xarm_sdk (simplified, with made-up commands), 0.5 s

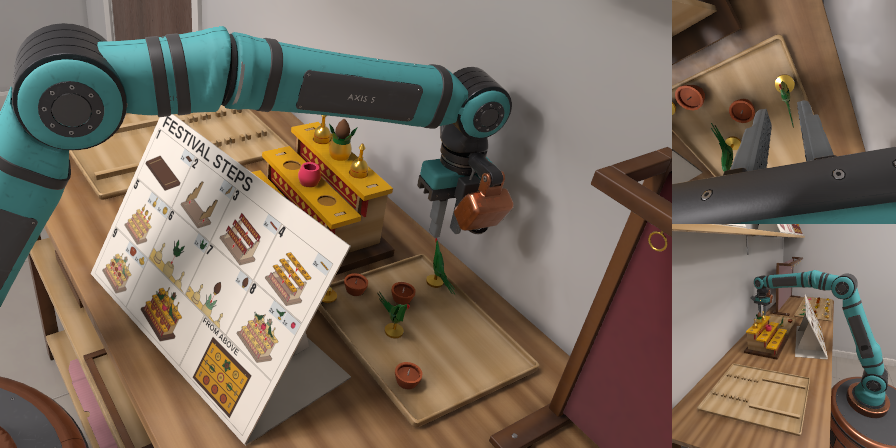R 892 85 882, 0 0 -100, 99 15 0, 28. Base. Camera 457 -769 1543, 23 78 -59, 97 -21 10
arm.set_servo_cartesian([892.5, 85.4, 881.9, 180.0, 0.1, 98.9])
arm.set_gripper_position(215)
base.move(0.0, 0.0, 0.0)

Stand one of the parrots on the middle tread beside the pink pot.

arm.set_servo_cartesian([892.8, 85.8, 819.4, 180.0, 0.1, 98.8])
arm.set_gripper_position(198)
base.move(0.2, 0.1, 0.0)
